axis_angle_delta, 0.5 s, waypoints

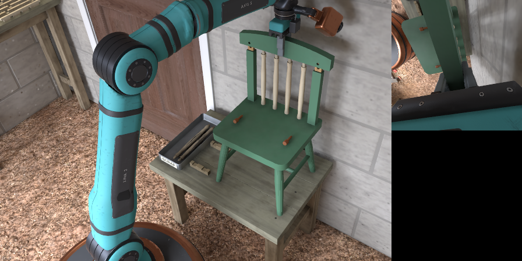R 691 -391 526, 0 0 -100, 93 -36 0, 24. Camera -439 -550 1242, 67 30 -68, 31 -94 -11

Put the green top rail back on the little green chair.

position: 0.0 0.0 -1.4; rotation: -0.94 -0.12 0.32 0.1; gripper: 0.0
